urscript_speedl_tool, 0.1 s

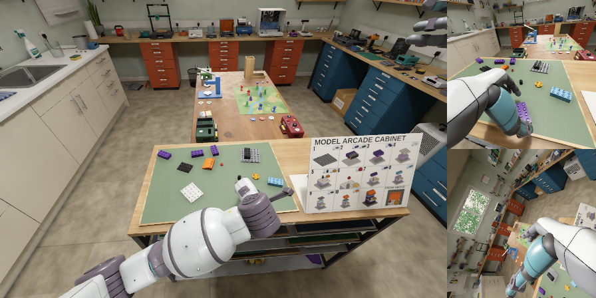R 382 52 407, -74 12 66, 65 38 66, 119, tips 21 -14 152, 30 130 154, 6 130 155. L 118 606 369, 36 90 25, 55 1 -83, 52, tips 21 -9 153, 22 -107 155, 8 -54 93. Camera 670, 0 69 73, 100 0 0

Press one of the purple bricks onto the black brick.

speedl(in_tool([0.000, 0.000, 0.000, 0.00, 0.00, 0.00]), a=5) # right
rq_move(0) # right
set_thumb([0.000, 0.000, 0.000]) # right
set_index([0.000, 0.000, 0.000]) # right
set_middle([0.000, 0.000, 0.000]) # right
speedl(in_tool([-0.029, -0.001, 0.064, 0.00, 0.00, 0.00]), a=5) # left
rq_move(145) # left
set_thumb([0.000, 0.000, 0.000]) # left
set_index([0.000, 0.000, 0.000]) # left
set_middle([0.000, 0.000, 0.000]) # left
